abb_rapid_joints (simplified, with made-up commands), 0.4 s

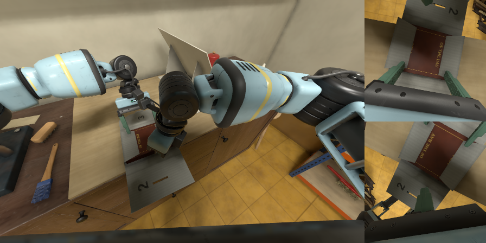R joints 122 15 -86 112 92 -78 32, 391 52 80, 0 26 -97, 91 -40 -11, 0. L joints 127 28 -103 79 -59 90 -109, 519 141 53, -38 -15 -91, -39 92 0, 100. Torso joints 368. Base. Head -2 48. Camera 205 -3 418, 67 -2 -74, -4 -100 0
T_ROB_R: MoveAbsJ [122.0,15.0,-86.5,111.7,91.8,-78.2,31.6], v10, fine, tool0;
T_ROB_R: g_MoveTo 0.0;
T_ROB_L: MoveAbsJ [126.9,28.5,-102.5,78.9,-59.4,90.3,-109.3], v10, fine, tool0;
T_ROB_L: g_MoveTo 99.9;
Set_torso [367.8];
Set_base [0.0,0.0,0.0];
Set_head [-2.0,47.9];

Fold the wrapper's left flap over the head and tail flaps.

T_ROB_R: MoveAbsJ [123.0,3.2,-88.6,118.0,93.9,-83.8,24.1], v300, fine, tool0;
T_ROB_R: g_MoveTo 0.2;
T_ROB_L: MoveAbsJ [125.7,28.8,-102.9,79.1,-59.9,89.0,-109.8], v20, fine, tool0;
T_ROB_L: g_MoveTo 99.8;
Set_torso [370.4];
Set_base [0.1,0.2,0.0];
Set_head [-2.1,47.9];
